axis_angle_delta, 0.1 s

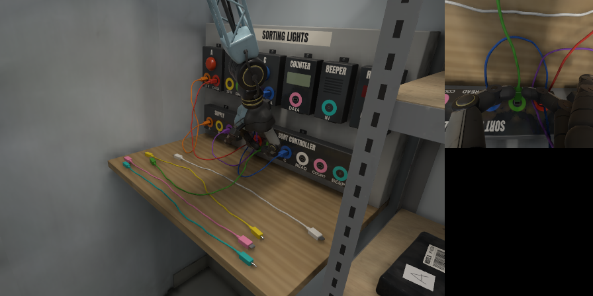R 873 42 77, 36 8 -93, -10 99 5, 9, tips 0 -18 157, 30 118 163, 0 14 159, -30 123 159. Camera 255 -535 447, 57 71 -40, 79 -62 3

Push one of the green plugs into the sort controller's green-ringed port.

position: 0.3 0.0 -0.1; rotation: -0.09 -0.91 0.41 1.2; gripper: 0.0; thumb: 0.0 1.7 -1.0; index: 0.0 0.1 -0.1; middle: 0.0 -2.7 -1.8; ring: 0.0 0.4 -0.4
